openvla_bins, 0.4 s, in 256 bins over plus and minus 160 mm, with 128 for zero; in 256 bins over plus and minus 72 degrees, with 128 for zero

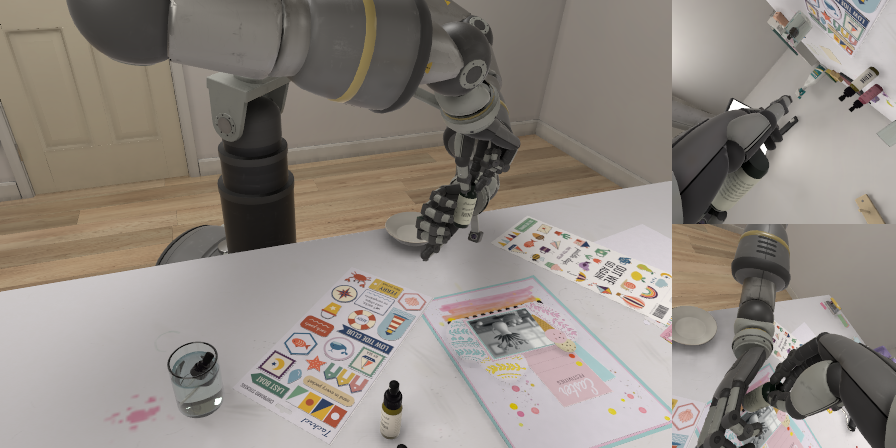R 182 -55 672, -5 85 52, 77 -30 56, 5, tips 12 30 104, 20 48 105, 4 47 105, -8 36 47, -18 35 42. L 174 19 660, 21 43 -88, 98 -2 22, 0, tips 54 -80 67, 19 -68 88, 4 -71 93, -11 -65 88, -27 -57 77. Camera 1293, 0 -84 -54

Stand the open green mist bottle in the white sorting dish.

128 128 128 128 128 128 0 128 129 128 128 127 128 128 128 128 128 128 128 128 128 128 103 102 166 130 127 127 0 128 128 128 128 128 128 128 128 128 128 128 128 128 128 128
